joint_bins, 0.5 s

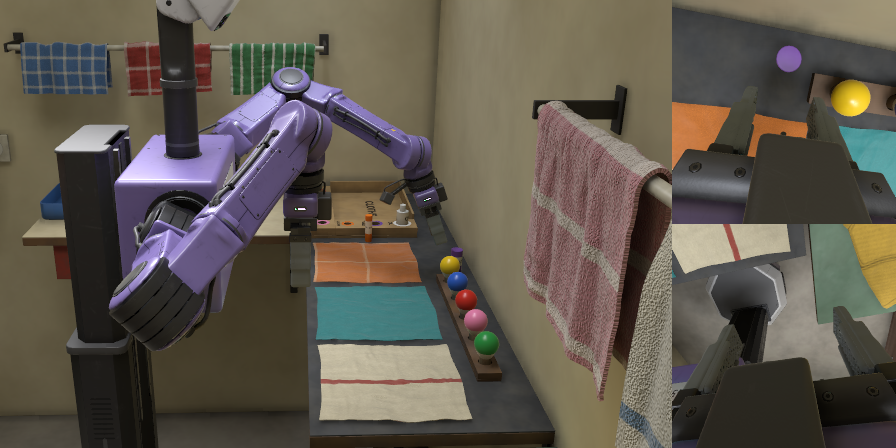R joints 153 87 70 139 10 -152 123, 269 -288 272, 0 0 -100, 0 -100 0, 94. L joints 131 50 38 101 -65 -62 60, 583 293 101, 34 0 -94, 0 -100 0, 52. Torso joints 677. Base. Camera 283 -1377 735, 3 94 -34, 100 -3 1

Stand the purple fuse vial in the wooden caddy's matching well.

128 128 128 128 128 128 128 255 104 113 132 102 128 143 116 141 128 128 128 128
